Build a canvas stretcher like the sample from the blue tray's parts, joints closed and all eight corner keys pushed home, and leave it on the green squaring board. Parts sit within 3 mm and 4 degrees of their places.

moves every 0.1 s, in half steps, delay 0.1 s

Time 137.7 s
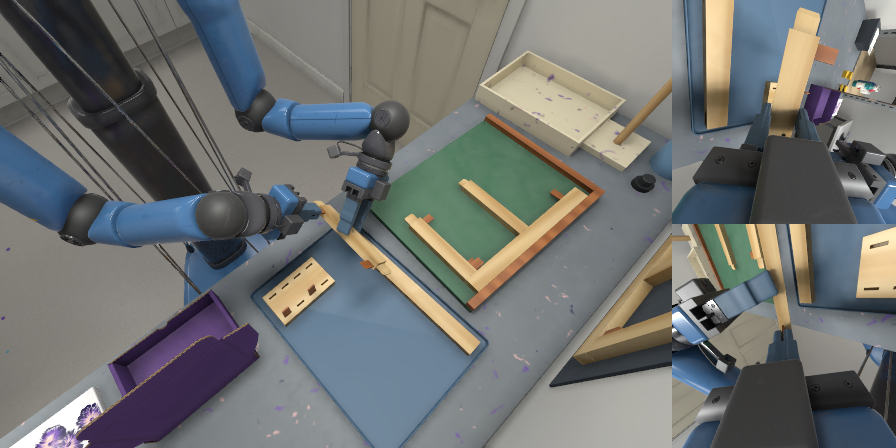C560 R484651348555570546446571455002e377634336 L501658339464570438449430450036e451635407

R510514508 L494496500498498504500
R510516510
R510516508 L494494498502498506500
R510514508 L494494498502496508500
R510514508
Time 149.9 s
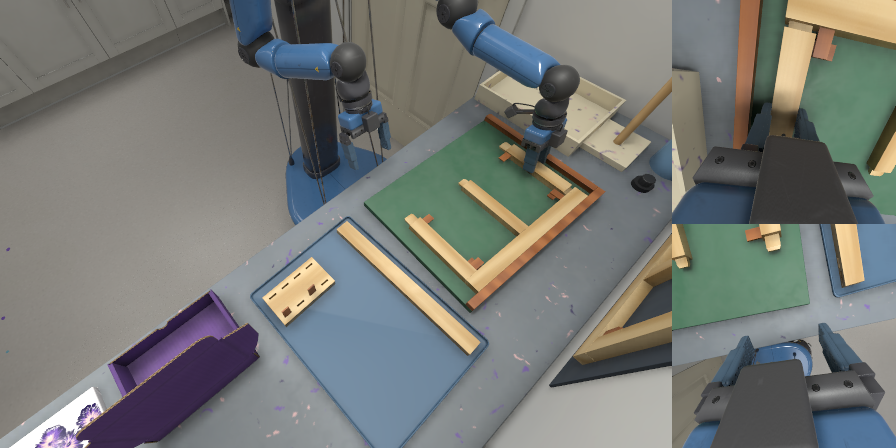C560 R517667396522593470420500440094e445633464 L628686400515597481420501440035e574621476

L506500492
L504498492
hold
hold
hold
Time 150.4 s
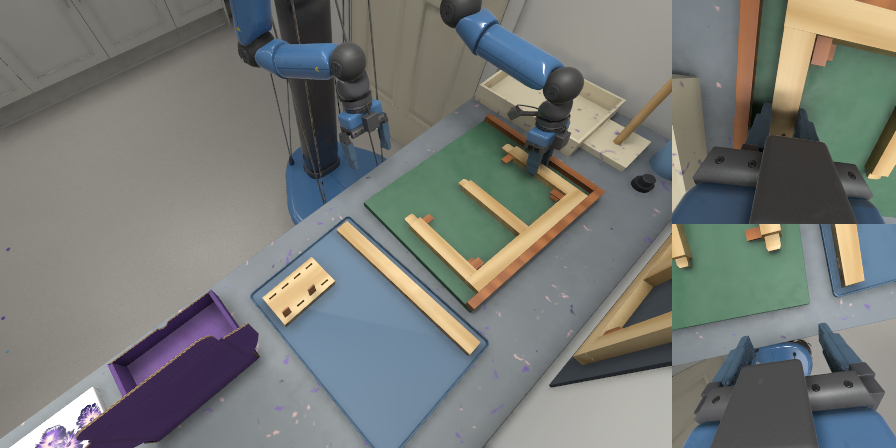C560 R517666396522593469420500440094e445633464 L629686398515597482420501440035e575619474

L500500500500500500500
hold
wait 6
L500500500500500500513
hold
hold
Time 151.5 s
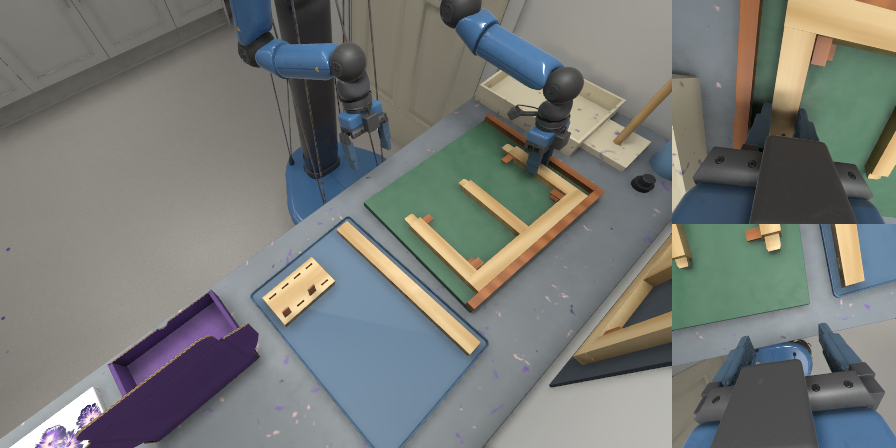C560 R517667396522593470420500440094e445633464 L629686398515597481420501440035e575619475

hold
hold
hold
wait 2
R532500510 L500466508498500500500
R564500521 L500436520496500498500
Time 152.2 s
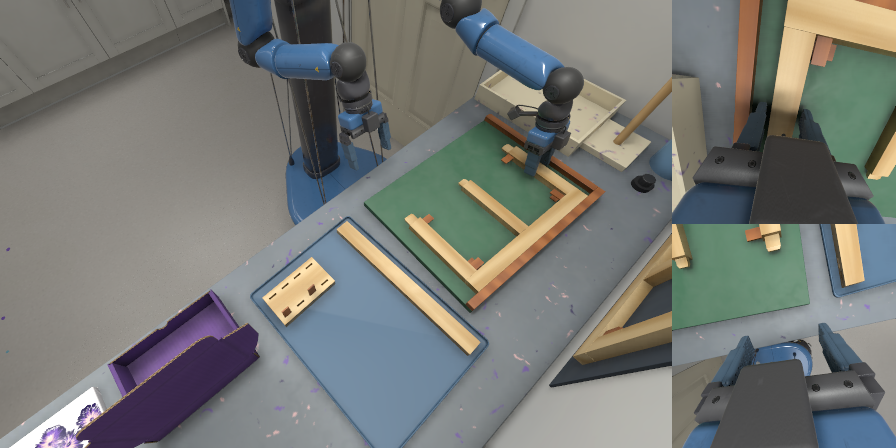C560 R517667396522593470420500440094e445633464 L629686398515597481420501440048e575619475

R586498529 L499444554496500498500
R596498533 L495464590496500496500
R600498535 L493476608494500496500
R600500535 L491480610492500496500
R600498533 L489480610494502496500
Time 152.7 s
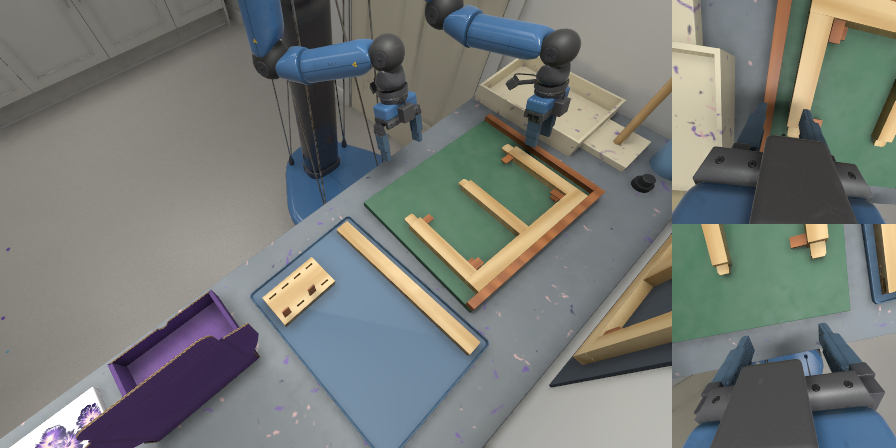C560 R540667403522593469420499441094e457635453 L628673415518596477420500440048e567628490

R600498531 L489480610494502496500
R594500531 L491482604494500496500
R584500529 L493484596494500496500
R566498523 L495486576496500496500
R548498515 L495490554
